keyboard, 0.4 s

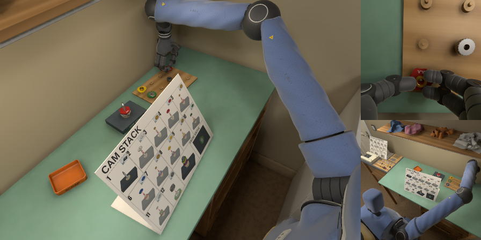R -91 715 999, 0 100 0, -59 0 -80, 10, tips 0 -19 158, 15 14 160, -15 13 160. Base. Camera 738, -3 75 66, 100 3 0

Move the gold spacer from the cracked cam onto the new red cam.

> r12 z11 thumb 0 -9 1 index 0 11 1 middle 0 10 1
